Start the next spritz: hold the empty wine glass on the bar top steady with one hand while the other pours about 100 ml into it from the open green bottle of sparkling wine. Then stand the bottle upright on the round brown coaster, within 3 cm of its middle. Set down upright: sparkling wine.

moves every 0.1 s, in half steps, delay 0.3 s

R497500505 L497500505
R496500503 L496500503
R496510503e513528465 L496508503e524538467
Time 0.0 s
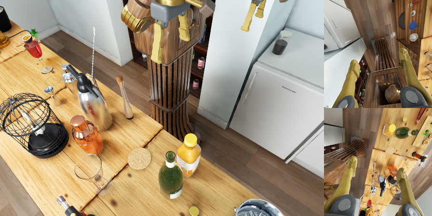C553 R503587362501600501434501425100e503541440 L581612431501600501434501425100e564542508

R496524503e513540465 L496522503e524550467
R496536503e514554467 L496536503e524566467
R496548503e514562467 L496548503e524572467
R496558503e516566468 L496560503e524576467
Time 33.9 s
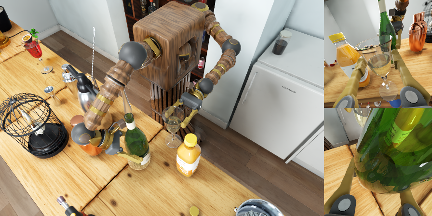C553 R473682341574566510514499401090e468610392 L506670364436503423423500564065e578665472

hold
R496502506500500500500
hold
hold
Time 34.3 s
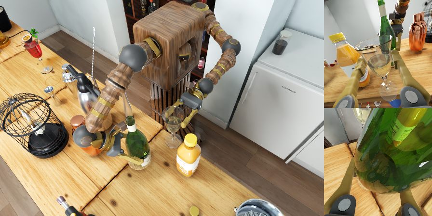C553 R473684340574566510514499401090e468611391 L506670364436503423423500564065e578665472

hold
hold
hold
hold
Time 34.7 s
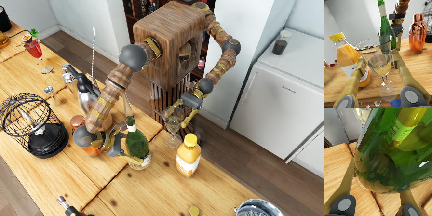C553 R473684340574566510514500401090e468611391 L506670364436503423423500564065e578665472

hold
hold
hold
hold
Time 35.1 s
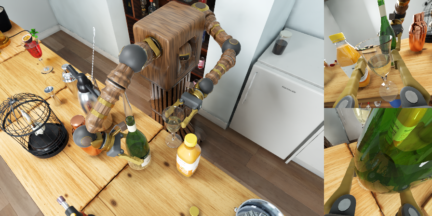C553 R473684340574566510514500401090e468611391 L506670364436503423423500564065e578665472

hold
hold
hold
hold
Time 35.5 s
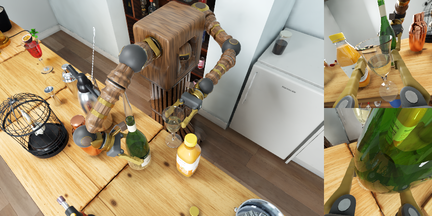C553 R473684340574566510514500401090e468611391 L506670364436503423423500564065e578665472

R498494504
hold
hold
hold
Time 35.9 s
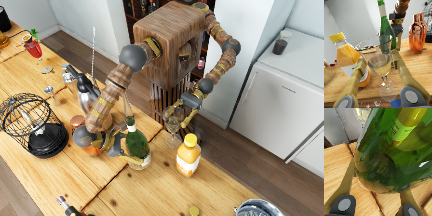C553 R473684340574566510514500401090e468611391 L506670364436503423423500564065e578665472

hold
hold
hold
hold
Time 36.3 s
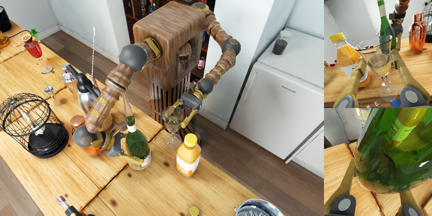C553 R473684340574567510514500401090e468611391 L506670364436503423423500564065e578665472

hold
hold
hold
hold
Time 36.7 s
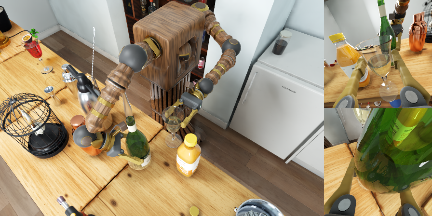C553 R473684340574566510514500401090e468611391 L506670364436503423423500564065e578665472

R500498506500500500510
hold
hold
R496500504
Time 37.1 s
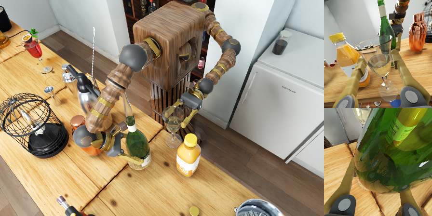C553 R473684340574566510514500401091e468611391 L506670364436503423423500564065e578665472

R494498502
R480490501
R464478500 L494492510500500500525
R450458498
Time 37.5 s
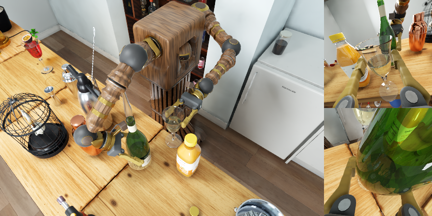C553 R473684341574566510514500401100e468611391 L506670364436503423423500564065e578665472

R444438497500502502500
R450420500498506510500
R458412506497512520500
R465414512497516526500
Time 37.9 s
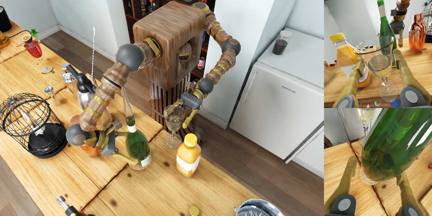C553 R467679340574566510513500401100e465611391 L506670364436503423423500564084e578665472

R467424518499518530500 L495492512
R469434525500518532500 L503492522
R468440533500518532500 L514492537
R479438555501518528500 L531490558
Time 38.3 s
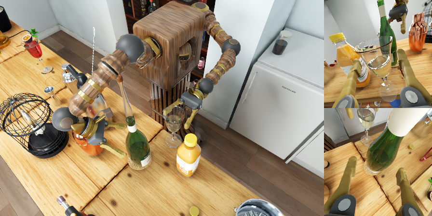C553 R460664341565576503505499400100e468603398 L506670364436503423423499564090e578666472

R490438580501516522500 L545488574
R513448595500510508500e569464563 L554486587
R535464600500500492500 L556488593
R558484591499494476500 L552488587
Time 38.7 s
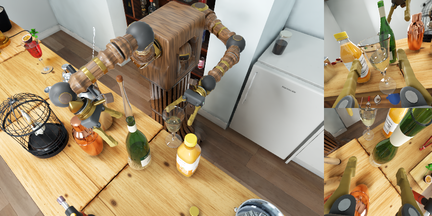C553 R456655347552585497495500400100e474599403 L510670369436503423423500564090e584662475

R572500578500492468500 L544490578
R583516558500494464500 L535490566
R590526542500498462500 L527492555
R593536520498504464500 L514492537
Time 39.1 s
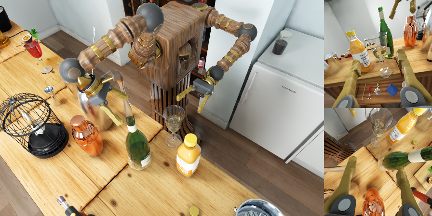C553 R464649364559581496494499400100e483590418 L523669384437503423422500563090e601652487

R590544504498512466500 L501494522
R570546491497518470500
R551544486497520474500
R527534487497516478500
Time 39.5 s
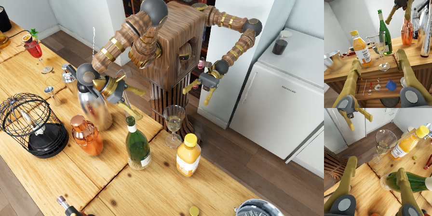C553 R481655369574567494492499400100e487589422 L528668391437503423423500563090e606651493

R512524493497512480500
hold
R498504500
hold
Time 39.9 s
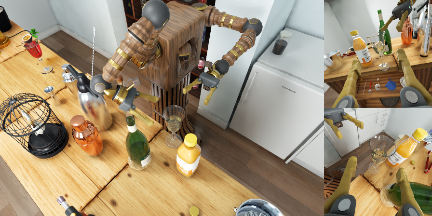C553 R488662367582555485483500402100e486590419 L528669391436503423423500564090e607651493

hold
hold
hold
R496502500 L490494504
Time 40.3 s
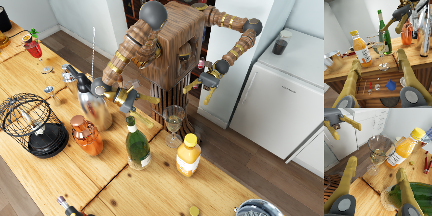C553 R489662367584552484481500402100e485590418 L528669391436503423423500564090e607652493

hold
hold
hold
hold
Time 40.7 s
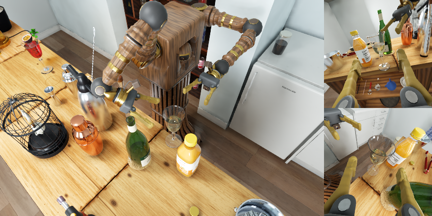C553 R488663366584553484481500402100e485590418 L528669391436503423423500564090e606652493

hold
hold
hold
hold
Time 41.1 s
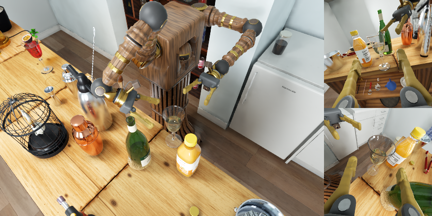C553 R488663366584553484481500402100e485591418 L528669391436503423423500564090e606652493

R514510499
R532520496
R548530492
R554534493
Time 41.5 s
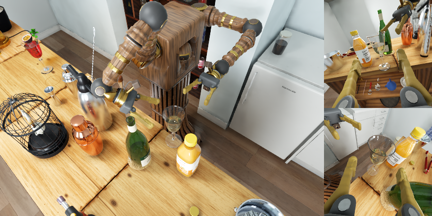C553 R489663366584553484481500402100e485591418 L528669391436503423423500564090e606652493

R554534493
R550532492
R544528492
R538524494
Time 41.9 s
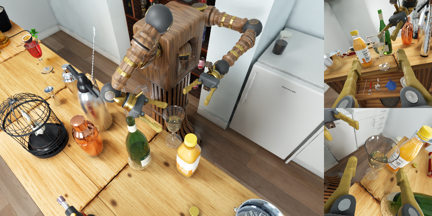C553 R497668365584553484481500402100e490592417 L528669391436503423423500564090e606652493

R530520495
R522516499
R512508501
hold
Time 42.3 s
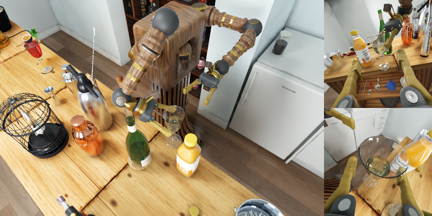C553 R506674363584553484481500402100e496595416 L528669391436503423423500564090e606652493

R498500502
R496500502498500500463
hold
hold
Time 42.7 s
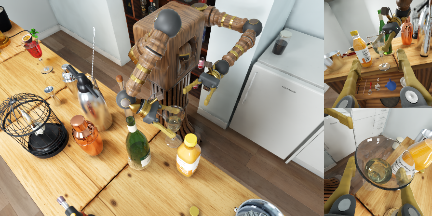C553 R508675363584552484481500402100e497596416 L528669391436503423423500564090e606652493

hold
hold
hold
R496498502500500500494
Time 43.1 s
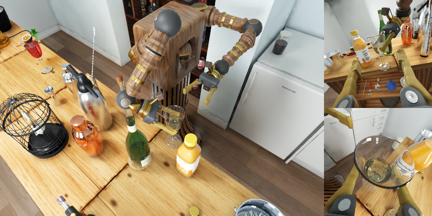C553 R508675363584552484481499402067e497596416 L528669391436503423423500564090e606652493

hold
hold
hold
hold
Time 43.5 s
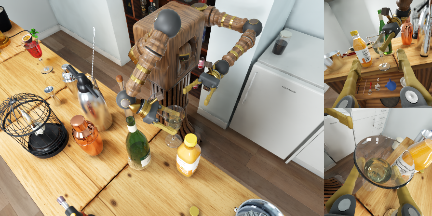C553 R508675363584552484481500402067e497596416 L528669391436503423423500564090e606652493

R494484502500502500500
R492468500500504500500
R484448497500510500500
R480434495500516500500
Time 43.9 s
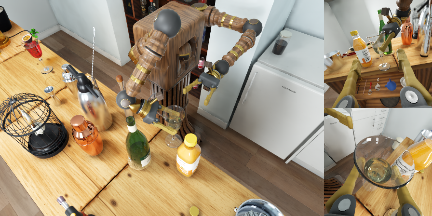C553 R508675363584552484481500402067e497596416 L528669391436503423423500564090e606652493

R473420489500522500500
R471408485498524500500
R471400479498526500500
R471398475498528500500
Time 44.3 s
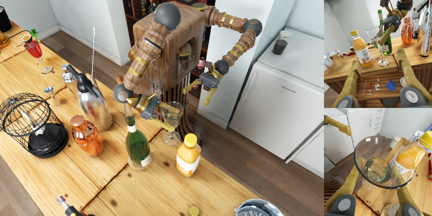C553 R506665361582552477473500404067e497592423 L528669391436503423423500564090e606652493

R475398469500526500500
R478398465500526498500
R480400459498524498500
R480402453498522498500
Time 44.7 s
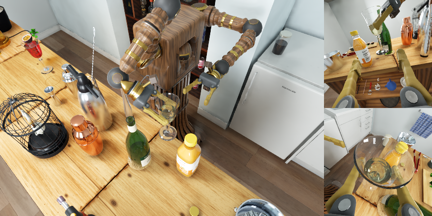C553 R501648357577553464458500409067e497588434 L528669391436503423423500564090e606652493

R483406445498522500500
R483412437500520500500
R481422429498520500500
R476430423498518500500
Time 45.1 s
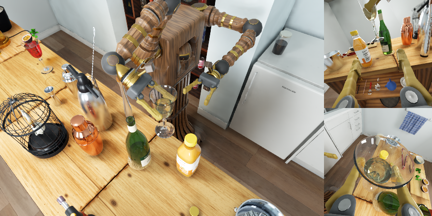C553 R499631348572552454446500416067e497587437 L528669391436503423423500564090e606652493

R466444416498518500500
R458458412498520500500
R446478413498522498500
R434496417498524498500
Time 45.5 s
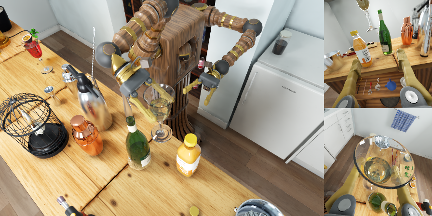C553 R495619335566553447437500422067e494588431 L528669391436503423423500564090e606652493

R421512426498528500500
R415524436498530500500 L488494507
R413534444500532500500
R410544452500534500500
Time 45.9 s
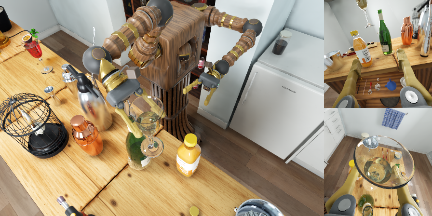C553 R487617321560552439429500430067e490589423 L528669391436503423423500564090e606652493

R408552460500534500500
R410558466500536500500
R413566472500536502500
R419570476500538502500
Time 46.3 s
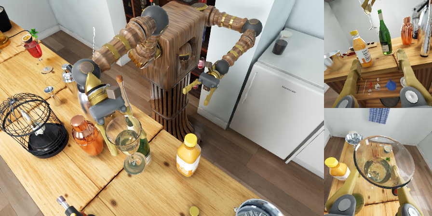C553 R471624310546552428416501446067e486593414 L528669391436503423423500564090e606652493

R425576482500538500500
R431580487500538500500
R438588491500538500500e542550458
R446590495500538500500
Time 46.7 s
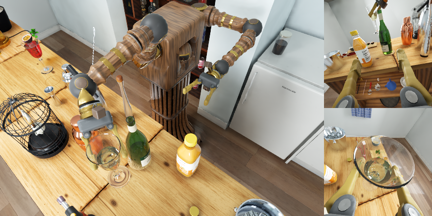C553 R457637304529552420406500466067e486597408 L528669391436503423423500564090e606652493

R454592500502538500500
R460590506502536500500
R465584512502532500500
R469576517500530500500
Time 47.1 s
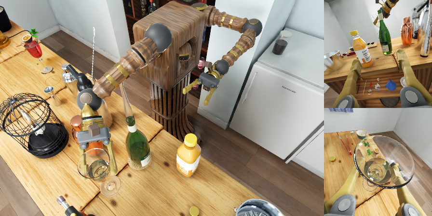C553 R448652302510552415401500488067e490603403 L528669391436503423423500564090e606652493

R475564519500526500500
R477552521500522500500 L490494506498500500500
R481542519502518500500
R481534517502516500500e535540488 L490494508
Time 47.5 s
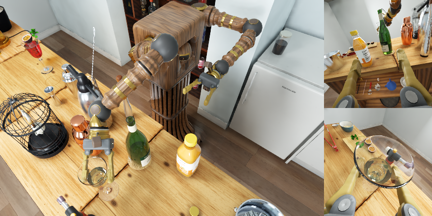C553 R443666304494552415400500507067e495609399 L528669391436503423423500564090e606652493

R487528511e529538487
R494522508e525532489
Re516522493
hold
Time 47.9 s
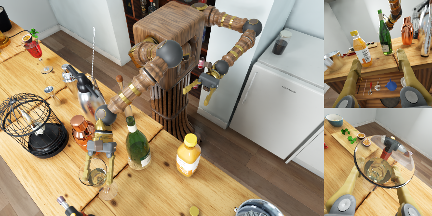C553 R440673306486552416401500517067e499614397 L528669391437503423423500563090e606652493

hold
hold
hold
hold
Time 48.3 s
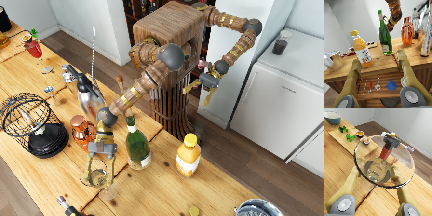C553 R440675306486552416401500517067e500616396 L528669391437503423423500563090e606652493

hold
R500498504
hold
hold
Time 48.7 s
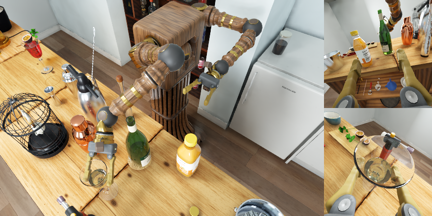C553 R440675306486552416401500517067e500616396 L528669391437503423423500563090e606652493

hold
hold
R498500504
R498502504500500500533
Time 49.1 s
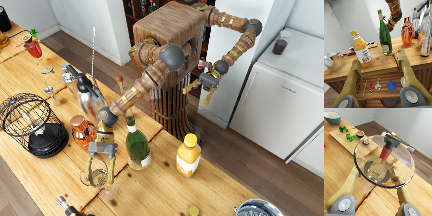C553 R440675307486552416401500517067e500616397 L528669391437503423423500563090e606652493

hold
hold
hold
hold
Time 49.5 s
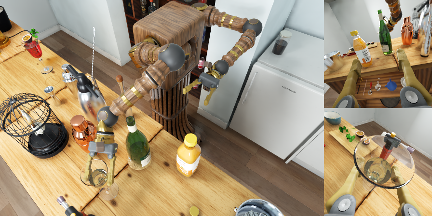C553 R440675307486552416401500517080e500616396 L528669391437503423423500563090e606652493

hold
R498498504
R499486516
R502470532
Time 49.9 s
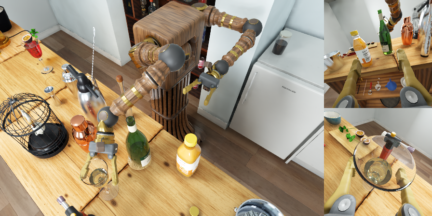C553 R440675307486552416401500517100e500616396 L528669391437503423423500563090e606652493

R504450544
R506436552
R504424552
R502416552500498500500
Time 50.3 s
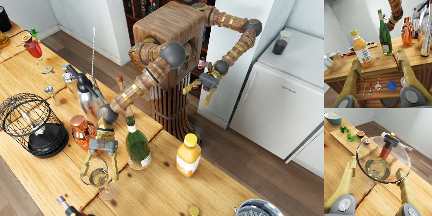C553 R441671311486552416401500517100e501612400 L528669391437503423423500563090e606652493

R500404552e515454567
R496396552500498500500e513456567
R492396544500498500500e509464561
R486402533e504472546
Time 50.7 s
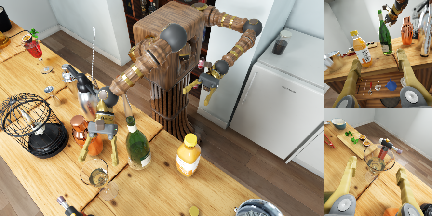C553 R442657319486552416401500516100e502602411 L528669391437503423423500563090e606652493

R479420517500498500500e499486524
R476438505500498500500
R480464499
hold
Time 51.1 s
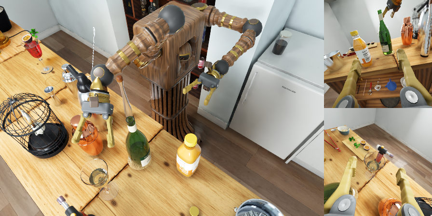C553 R441642325487552416401500515100e500595420 L528669391437503423423500563090e606652493

hold
hold
hold
hold
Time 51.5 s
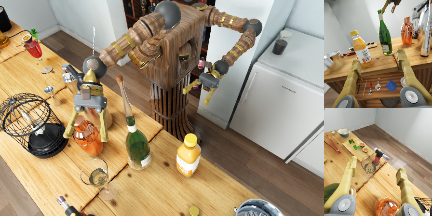C553 R438636325488552416401500514100e497592422 L528669391437503423423500563090e606652493

hold
R498498502
hold
hold
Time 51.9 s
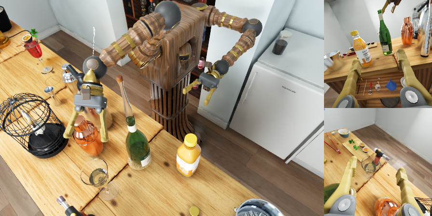C553 R438636325488552416401500514100e497592422 L528669391437503423423500563090e606652493

hold
hold
hold
hold
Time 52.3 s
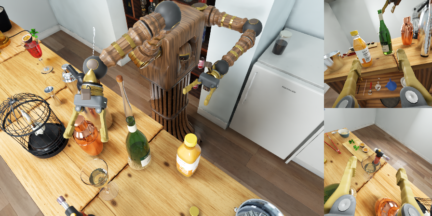C553 R438636325488552416401500514100e497592422 L528669391437503423423500563090e606652493

hold
hold
hold
hold
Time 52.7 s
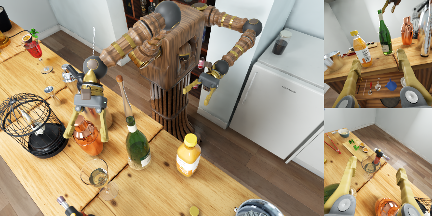C553 R438636325488552416401500514100e497592422 L528669391437503423423500563090e606652493

hold
hold
hold
hold
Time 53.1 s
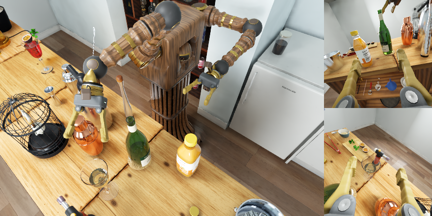C553 R438636325488552416401500514100e497592422 L528669391437503423423500563090e606652493

done
